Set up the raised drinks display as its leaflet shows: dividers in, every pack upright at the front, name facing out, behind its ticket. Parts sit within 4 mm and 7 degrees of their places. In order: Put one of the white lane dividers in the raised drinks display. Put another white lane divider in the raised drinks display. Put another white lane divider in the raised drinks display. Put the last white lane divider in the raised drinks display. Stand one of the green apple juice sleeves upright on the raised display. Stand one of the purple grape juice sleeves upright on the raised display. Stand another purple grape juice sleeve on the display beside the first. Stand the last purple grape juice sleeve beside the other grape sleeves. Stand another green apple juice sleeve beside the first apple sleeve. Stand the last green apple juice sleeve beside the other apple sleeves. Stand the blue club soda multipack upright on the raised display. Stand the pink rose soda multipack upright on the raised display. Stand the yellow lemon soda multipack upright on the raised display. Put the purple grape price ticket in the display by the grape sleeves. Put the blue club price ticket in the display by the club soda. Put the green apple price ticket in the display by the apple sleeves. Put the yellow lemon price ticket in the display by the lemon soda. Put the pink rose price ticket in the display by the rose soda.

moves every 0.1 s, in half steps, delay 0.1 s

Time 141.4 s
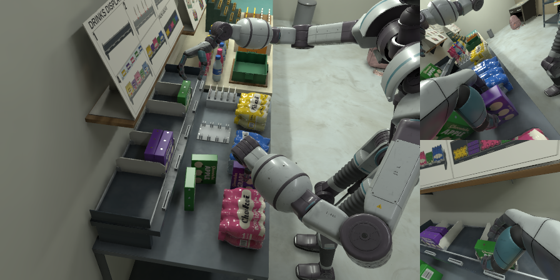C542 R487696575495574433401502511050t521523653i530594654m506593654e625675642 L548744473501600501490501400041t522473653i529411655m506412655e605679356

Lt500496500i500505500m500506500
Lt500496500i500506500m500500499
Lt499500500i500502500
Lt501487497i500508498m500506498
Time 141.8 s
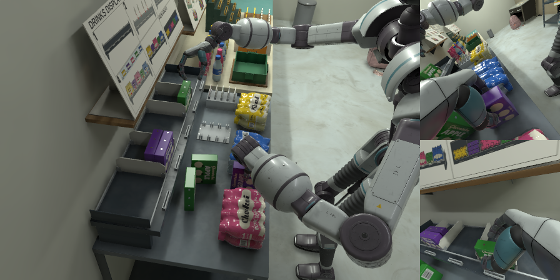C542 R487696575495574432401502511050t521523653i530594654m506593654e625675642 L548744473501600501490501400036t522471654i529415655m506414654e605679356

Lt502473492i500517495m500512497
Lt504463487i500524492m500515496
hold
Lt503464487i500525491m500514495
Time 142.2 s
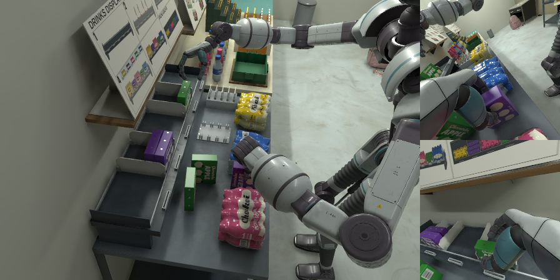C542 R487696575495574432401502511050t521523653i530594654m506593654e625675642 L548745473501600501490501400032t522468653i530416655m506416654e605679356

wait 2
L500478500
L500456500
L498430501
L501414502
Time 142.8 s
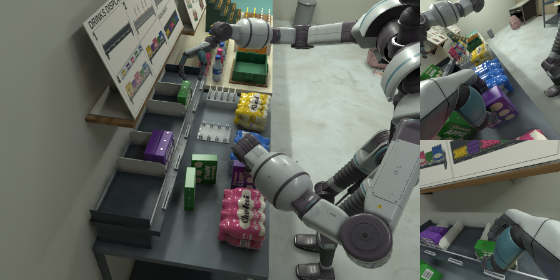C542 R487696575495574433401502510050t521523653i530594654m506593654e625675642 L548739473501600501490501400032t522468653i530417655m506416654e604677355

L501398504500496500500
L501394509499490498500
L498400518500478500500e483468493
L495412528500468500500e482474498
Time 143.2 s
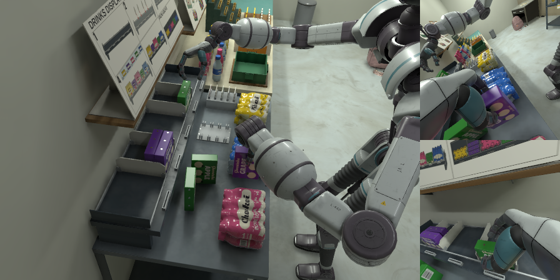C542 R487696575495574432401502510050t521523653i530594654m506593654e625675642 L548718475501600501496501400032t522468653i530417654m506416654e601670353

L488426535500462500500
L477434540500460500500
L464442547500462500500
L456446553501462502500
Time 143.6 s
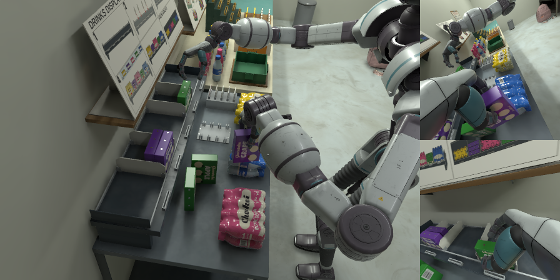C542 R487696575495574433401502510050t521523653i530594654m506593654e625675642 L545703482501600500523500403032t522468653i530417654m506416654e594669358

L447452557501462502500
L439456560501462502500
L431462562498462501500
L425468564500462503500
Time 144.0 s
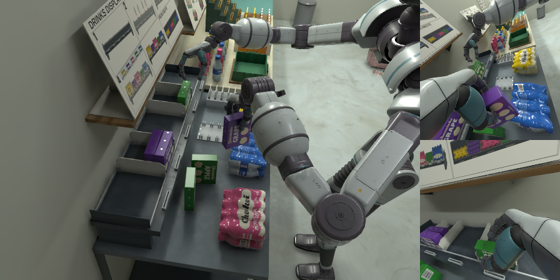C542 R487696575495574433401502510050t521523653i530594654m506593654e625675642 L532694494501600501550500413032t522468653i530417654m506416654e582672372

L419476566500462503500
L416482566500462503500
L414488565500462503500
L413494563500462503500
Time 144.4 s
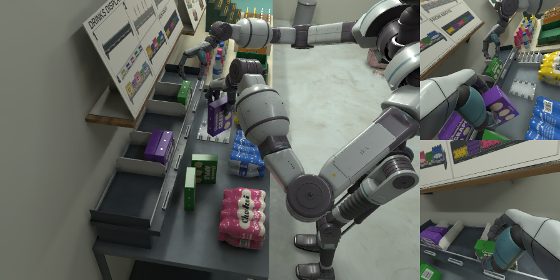C542 R487696575495574433401502511050t521523653i530594654m506593654e625675642 L515689508501600500572500431032t522468653i530417654m506416654e569675391

L409502561500462503500e455498590
L407510560500464503500e460496589
L408516557500464503500e465498590
L410526553500462503500i499524492m501515495e471500591
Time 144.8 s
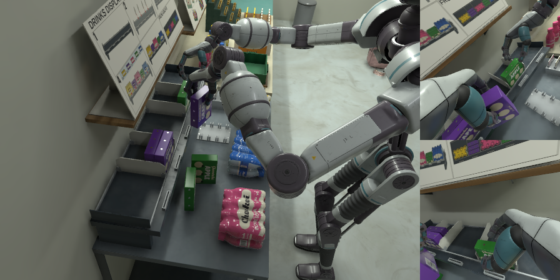C542 R487696575495574433401502511050t521523653i530594654m506593654e625675642 L495690521501600501588499453032t522468653i530417654m506416654e560674411

L411532550500462503500e477500589
L414538545498464504500e482500586
L429544535498470504500
L446548523500478503500
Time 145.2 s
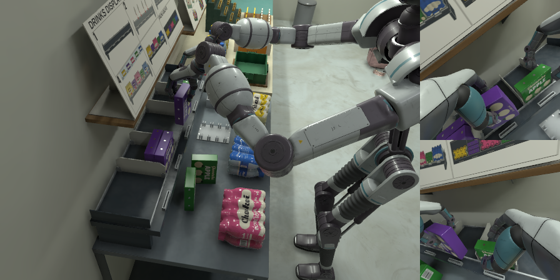C542 R487696575495574433401502511050t521523653i530594654m506593654e625675642 L476698532501600501598499479032t522468653i530417654m506416655e556674429

L471546511500488503500
L491540501
L502524499
hold
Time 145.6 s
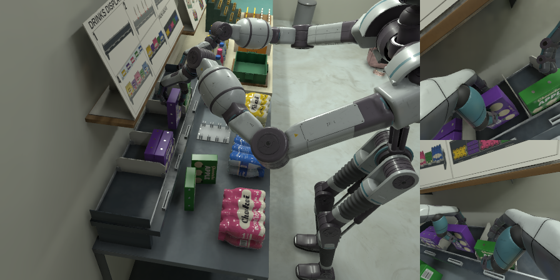C542 R487696575495574433401502511050t521523653i530594654m506593654e625675642 L471707534501600500599499486032t522468653i530417654m506416655e557677433

hold
hold
L500500500
hold
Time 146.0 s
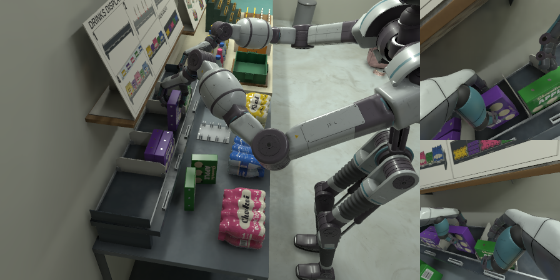C542 R487696575495574433401502511050t521523653i530594654m506593654e625675642 L471707534500600500599500486032t522468653i530417654m506416655e557677433

L500502500
L498514501498500501500
L498522501
L500522500t504464488m500515494
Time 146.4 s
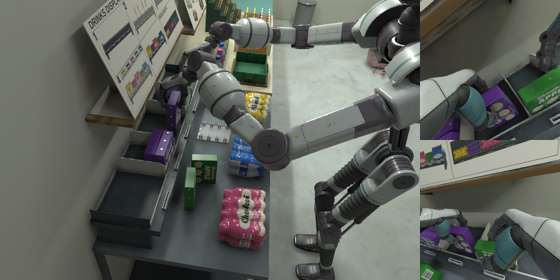C542 R487696575495574433401502511050t521523653i530594654m506593654e625675642 L470710534500600500599500486032t522468653i530417654m506416655e557678434

L500512500
L502504499
hold
hold
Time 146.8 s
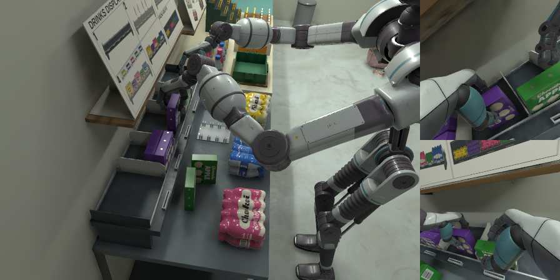C542 R487696575495574433401502511050t521523653i530594654m506593654e625675642 L470712534500600500599500486032t522468653i530417654m506416654e558679434

hold
L499504498t502481496i499512497m500508498
Lt500501500i500501500m500501500
Li500499500m500499500
hold
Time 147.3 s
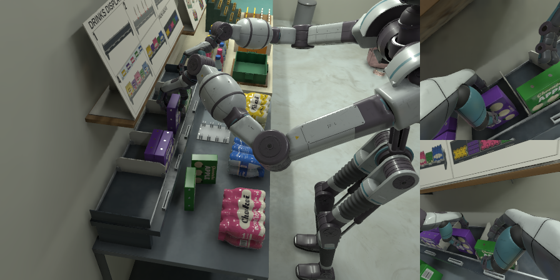C542 R487696575495574432401502511050t521523653i530594654m506593654e625675642 L470712534500600500599500486034t522470654i530416655m506416655e558679434

Lt500500499i500499500m500499500
Lt500501500i500499500m500499500
Lt500505500i500496500m500495500
Lt500508500i500491499m500491499
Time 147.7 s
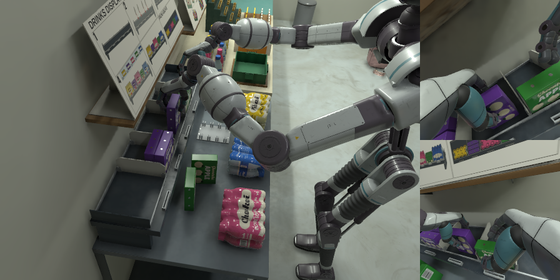C542 R487697575495574432401502510050t521523653i530594654m506593654e625675642 L470713534500600500599500486037t522471653i530414655m506413655e558679434

Li500490500m500491500
Lt499504500i500495500m500496500
hold
hold
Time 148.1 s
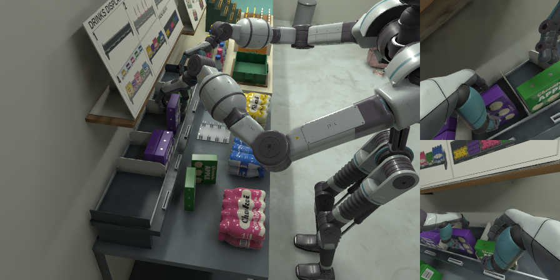C542 R487696575495574433401502511050t521523653i530594654m506593654e625675642 L470713534500600500599500486053t521479653i530405655m506406655e558679434

Li500501500
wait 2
Rt500499500m500501500 L500480500
R500500500502500499500 L500456500e487476499
R502498496507500500500 L500430500e483464500
R505496489514500500500 L505422497e483464497
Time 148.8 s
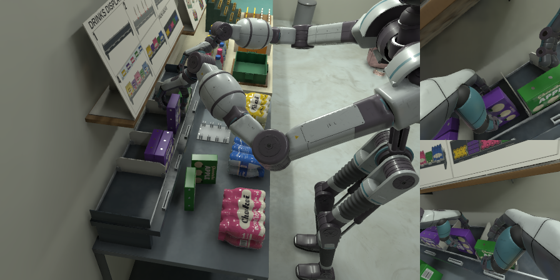C542 R487696575495574433401503511051t521522653i530594654m506594654e624674642 L470706534499600500599501486053t521479653i530406655m506406655e556675433

R507496485522500497500 L534430479499504498500
R509496482527500496500 L561446455499506498500
R510494476532500497500 L576460437500506500500
R509492472537500496500 L579468428500508500500
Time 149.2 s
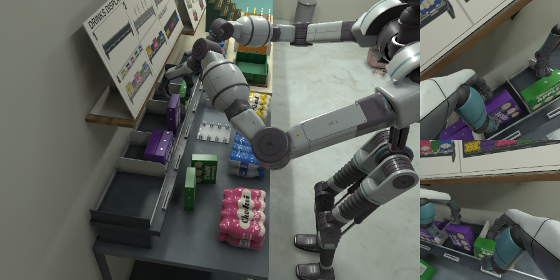C542 R489696572496584446401503511052t521522653i530594654m506594654e621670642 L479693528499600499599501483053t521479653i530406655m506406655e557674423

R507492471538500495500 L581476424500508497500e525506410
R504494471538500495500 L577480422499506496500e528502407
R503494469538500495500 L573486420499506496500e535502410
R502494464538500495500 L574490417498506497500e541502408
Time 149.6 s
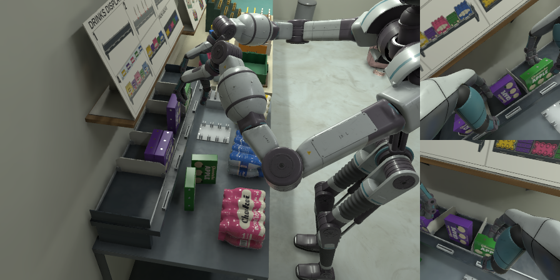C542 R490696567498596471401502512052t521522653i530594654m506594654e612666639 L496688512499600500598501478053t521479653i530406655m506406655e563675403

R500494461538498495500 L571492414499506498500e544500406
R499496460538498495500 L569494410500508497500e550498404
R496494456538500495500 L566498410500508497500e558492401
R494492453540500494500 L565500408500506497500
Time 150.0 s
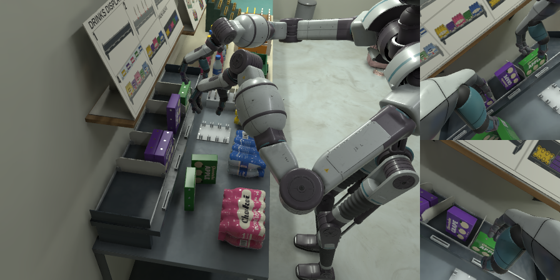C542 R490695560501600498401502513052t521522653i530594654m506594654e600662631 L511686493499600500596501473053t521479653i530406655m506406655e574675382

R491494452540500494500 L563506405499506496500
R488496448538500495500 L559510403498508497500
R484494443538498495500 L552514403499508498500
R481494438538498495500e427468417 L546520405500508497500
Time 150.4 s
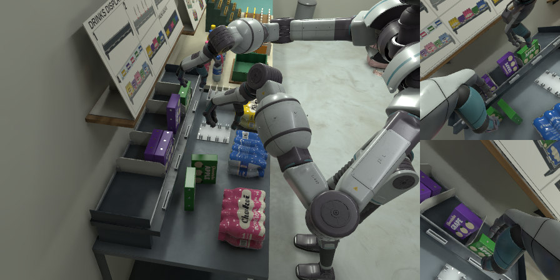C542 R488693551505597525401501514052t521522653i530594654m506594654e586658617 L524687474499600499595501468053t521479653i530406655m506406655e591670361

R472494429538500495500e424466404 L533526414500508497500
R462494421538500495500e425468389 L519530426502508499500
R449496416534500496500e430470378 L507532444502508499500
R438492419529500499500e439468374 L497524461500506500500
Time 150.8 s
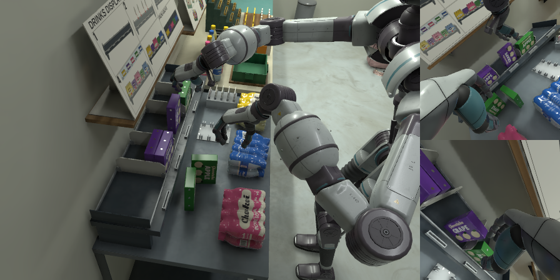C542 R482692537508586550401501514052t521522653i530594654m506594654e571651595 L531693456500600499593500463053t521479653i530406655m506406655e608661345

R436498433522500500500e454474388 L496516481
R442506452514500500500
R464518476 L501500502
R484530491
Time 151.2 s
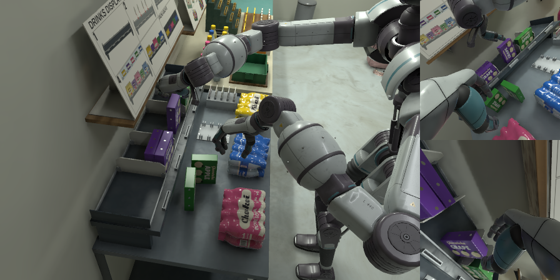C542 R469691525510578562401500516052t521522653i530594654m506594654e563648575 L530696453500600499592500461053t521479653i530406655m506406655e610659343

R497524500 L501498502
R500510500
hold
hold
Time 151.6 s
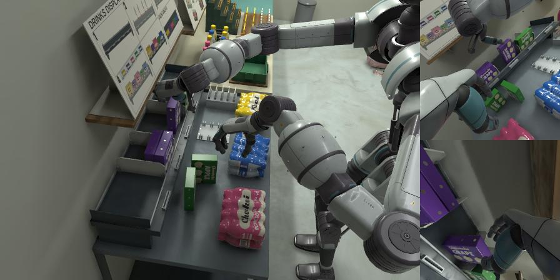C542 R468695525509578562401499515052t521522653i530594654m506594654e564649575 L530695453499600499592500461053t521479653i530406655m506406655e610659343

hold
hold
R500518500500498500500
R500538500
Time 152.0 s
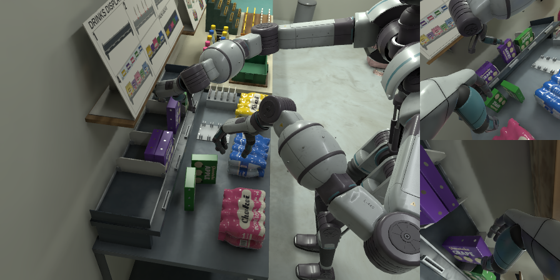C542 R468695525508578562401499515052t521522653i530594654m506594654e564650575 L530696453500600499592500461053t521479653i530406655m506406655e610659343

R500556500500498500500
R499562498
R499566498e507526493
R500562500e505522494
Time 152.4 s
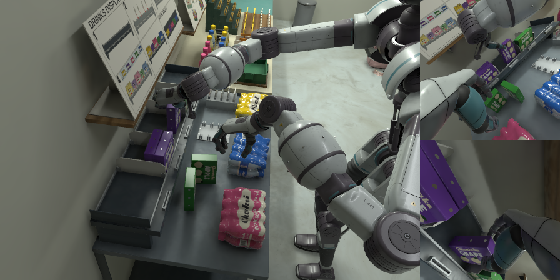C542 R468708524508578562401499513052t521522653i530594654m506594654e565656573 L530696453500600499592500461053t521479653i530406655m506406655e610659343

R500550500
R503540500
R500518500
R500506500
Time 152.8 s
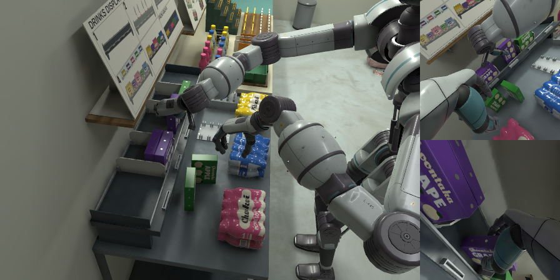C542 R468717524508578562401499513052t521522653i530594654m506594654e566660572 L530696453500600499592500461053t521479653i530406655m506406655e610659343

hold
hold
Rt500503501i500498501m500496500
Rt500505500i500496500m500495500
Ri500496500m500495500
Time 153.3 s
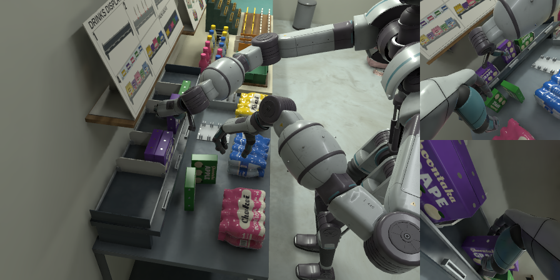C542 R468717524508578562401499513049t521523653i530593655m506592654e566660572 L530696453500600499592500461053t521479653i530406655m506406655e610659343

Rt500505500i500495500m500495500
Ri500496500m500495500
Rt500503500i500496500m500499500
Rt500504500i500495500m500501500
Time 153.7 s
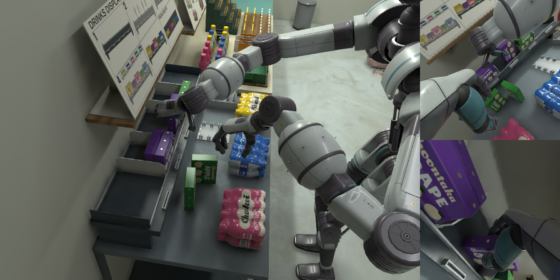C542 R468717524508578562401499513038t522528653i530588655m506587655e566660572 L530696453500600499592500461053t521479653i530406655m506406655e610659343

Rt500504500i500495500
Rt500504500i500501500
Rt500505499i500495499m500497499
Rt501519495i500486496m500492498
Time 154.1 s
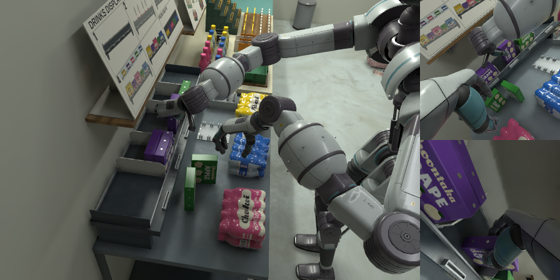C542 R468717524508578562401499513036t522531653i530587655m506588655e566660572 L530696453500600499592500461053t521479653i530406655m506406655e610659343

Rt503531489i499477493m500488496
Rt504535488i499475492m500488496
Rt504535488i499475492m500487496
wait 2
Rm501488496
R500488500
R500468500
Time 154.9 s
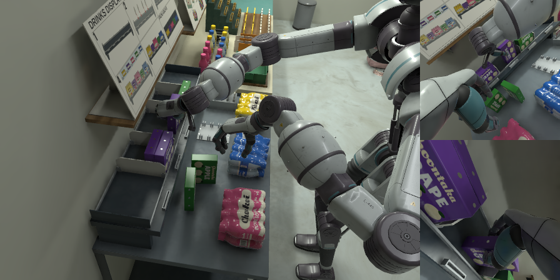C542 R468717524508578562401499513032t522533653i530585654m506585654e566660572 L530696453500600499592500461053t521479653i530406655m506406655e610659343

R508444497495498503500
R524428488487496509500e505478545
R540420480479492512500e511484561
R549420473471490515500e517492566
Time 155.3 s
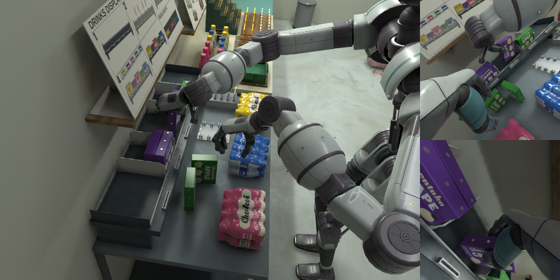C542 R471706522503583556401496511032t522533653i530585654m506585654e567656581 L530696453500600499592500461053t521479653i530406655m506406655e610659343

R550426467468490517500e522502563
R545432464468490517500e522506553
R540438460467490516500e521510544
R536444458467490516500e521514537
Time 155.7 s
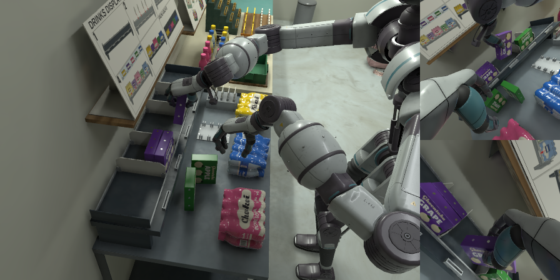C542 R481691514487593535401484505032t522533653i530584654m506585654e572658594 L530696453500600499592500461053t521479653i530406655m506406655e610659343

R534450457467490516500e522520531
R528454456467490516500e523524526
R522460455467490516500e522526521
R518466456464488515500e523530518
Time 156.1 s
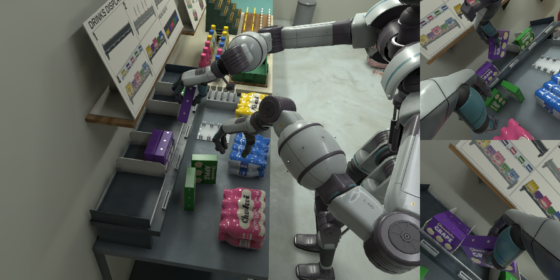C542 R487681504474596510404473503032t522533653i530584654m506585654e577662600 L530695453500600499592500461053t521479653i530406655m506406655e610659343

R515474455464488515500t502535487m500489496e524538517
R509482457465490517500e525542512
R504488461465490517500e528544509
R500494461464488515500e532548507
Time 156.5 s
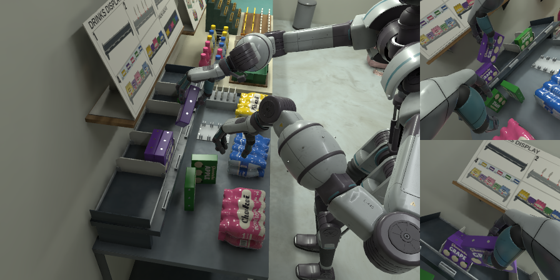C542 R489676494463591483407463503032t522533653i529584654m506585654e582671602 L530696453500600499592500461053t521479653i530406655m506406655e610659343

R495502462464488515500e534554503
R489512464464490515500e535560498
R483520468464490515500e539564493
R476528473464490515500e541568489
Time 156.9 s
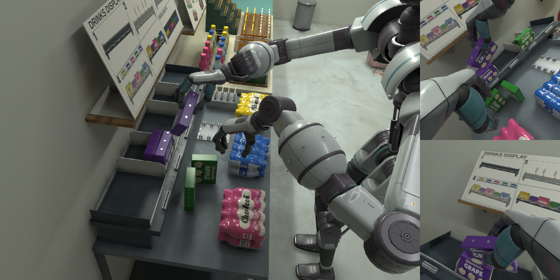C542 R487677485457580458411455506032t522533653i529584654m506585654e589683602 L530696453500600499592500461053t521479653i530406655m506406655e610659343

R474532477465490517500e542566483
R473538482469490515500
R475532488475492510500
R481528494481496508500
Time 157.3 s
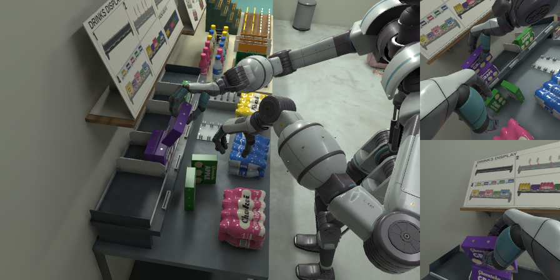C542 R481683479454564438415449510032t521533653i529584654m506585654e597694598 L530695453500600499592500461053t521479653i530406655m506406655e610659343

R489518495487498506500
R496510498
hold
R502498499498500501500
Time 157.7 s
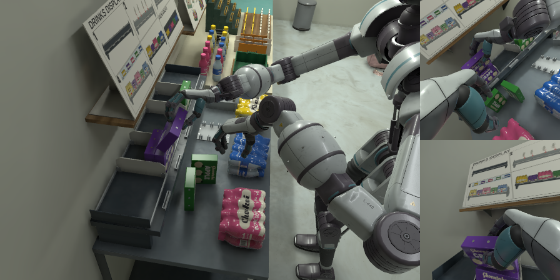C542 R478686478453558433416447513032t521533653i529584654m506585654e599698596 L530696453500600499592500461053t521479653i530406655m506406655e610659343

hold
hold
R491496504498498504500
R480498507495498506500
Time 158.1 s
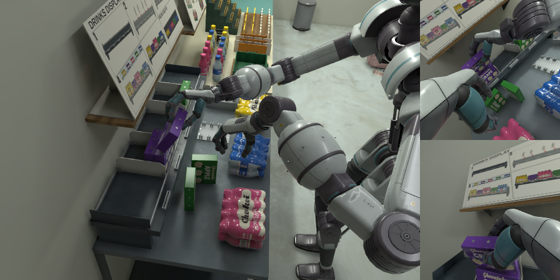C542 R478686478453557432416447513032t521533653i529584654m506585654e599698596 L530696453500600499592500461053t521479653i530406655m506406655e610659343

R458502510
R439506511e470478489
R429504510498500501500
R431506509
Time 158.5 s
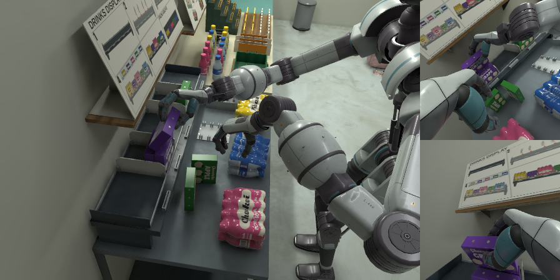C542 R468687480453554431417445513032t521532653i529584654m506585654e594695593 L530696453500600499592500461053t521479653i530406655m506406655e610659343

R436506510
R439504511500500500500
R448516509500500493500
R454526508499500488500
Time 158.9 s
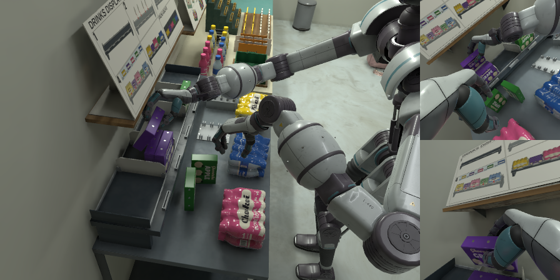C542 R454689482454554430417446513032t521533653i529584654m506585654e587688589 L530696453500600499592500461053t521479653i530406655m506406655e610659343

R466530507498502487500
R476524504499502488500
R488512504500500493500
R497500502499500498500
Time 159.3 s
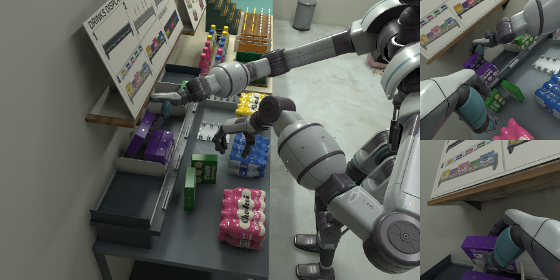C542 R447696483459558430412454514032t521532653i529584654m506585654e582682588 L530696453500600499592500461053t521479653i530406655m506406655e610659343

hold
hold
hold
hold
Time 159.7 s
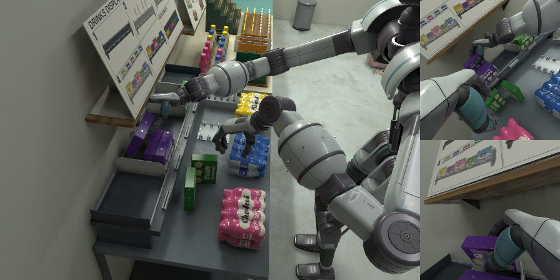C542 R447696483459558429412455514032t521532653i529584654m506585654e582683588 L530696453500600499592500461053t521479653i530406655m506406655e610659343

hold
R503496500
hold
hold
R502498499
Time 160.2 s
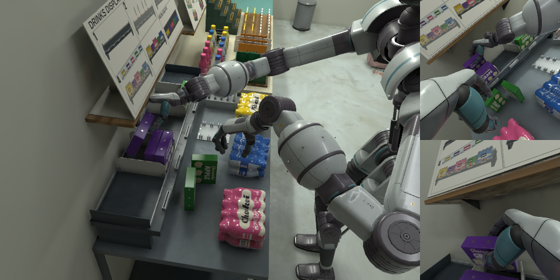C542 R447696483459558429412455514032t521532653i529584654m506585654e582683588 L530696453500600499592500461053t521479653i530406655m506406655e610659343

hold
R500506500499500498500e495490503
R497520502499500496500e492484503
R491528504499498488500e486476500
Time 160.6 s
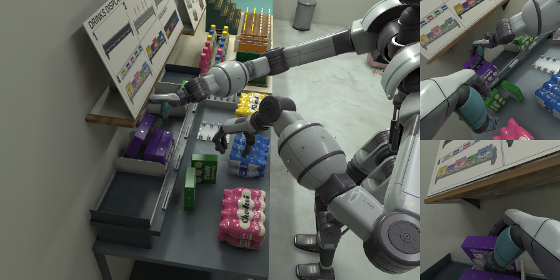C542 R447698483460558429411456514032t521533653i529584654m506585654e582681588 L530696453500600499592500461053t521479653i530406655m506406655e610659343

R485528503497498482500e476460500
R481520504498500480500e467442501
R479518505497500478500e464434498
R482520505497500478500e464430494
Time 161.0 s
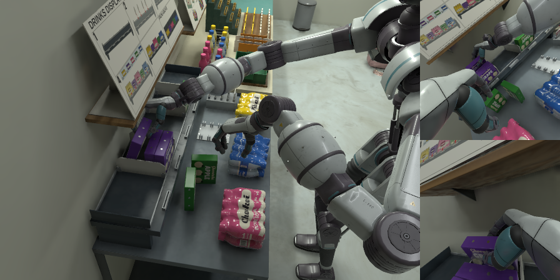C542 R443704483470562427406470514032t521533653i529584654m506585654e576671587 L530696453500600499592500461053t521479653i530406655m506406655e610659343

R482522505498500477500e463424489
R480520507498500477500e461420483
R480522507500500478500e466428475
R482520505499500481500e475454471
